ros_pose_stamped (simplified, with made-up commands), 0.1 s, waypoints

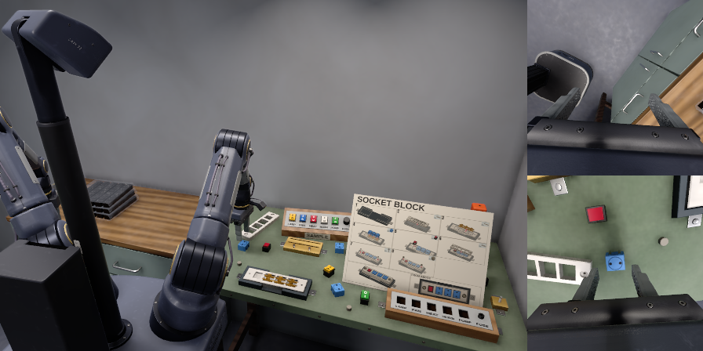R 567 -148 70, 0 0 -100, -98 19 0, 52. L 331 472 180, 0 0 -100, 92 40 0, 110. Base. Camera -561 -510 877, 88 21 -43, 22 -97 -3
right_pose: {position: {x: 0.5674, y: -0.1477, z: 0.0700}, orientation: {x: -0.637, y: 0.771, z: 0.001, w: 0.002}}
right_gripper: {position: 0.0522}
left_pose: {position: {x: 0.3313, y: 0.4717, z: 0.1797}, orientation: {x: 0.549, y: 0.836, z: -0.003, w: 0.000}}
left_gripper: {position: 0.1100}
base: {forward: 0.0000, left: 0.0000, turn_left: 0.000}

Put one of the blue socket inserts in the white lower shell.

right_pose: {position: {x: 0.5675, y: -0.1476, z: 0.0526}, orientation: {x: -0.637, y: 0.771, z: 0.001, w: 0.002}}
left_pose: {position: {x: 0.3310, y: 0.4715, z: 0.1804}, orientation: {x: 0.549, y: 0.836, z: -0.003, w: 0.004}}
